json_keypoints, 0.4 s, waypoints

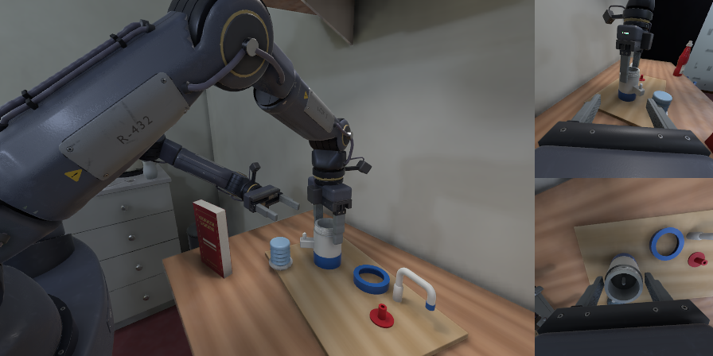R 616 -175 96, 0 0 -100, -34 -94 0, 74. L 618 -23 96, 10 -98 -16, -100 -10 0, 82. Base. Camera 195 -509 387, 58 77 -29, 79 -61 -5
{"right": {"points": [615.6, -175.3, 216.5, 631.8, -131.2, 96.5, 600.0, -219.1, 96.4]}, "left": {"points": [606.5, 94.9, 115.9, 567.2, -27.9, 96.4, 668.8, -18.0, 96.5]}, "base": [0.0, 0.0, 0.000]}

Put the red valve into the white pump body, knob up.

{"right": {"points": [615.9, -175.1, 219.6, 630.4, -137.7, 99.7, 601.8, -212.4, 99.6]}, "left": {"points": [606.5, 94.9, 115.8, 567.3, -27.9, 96.3, 668.8, -18.0, 96.4]}}
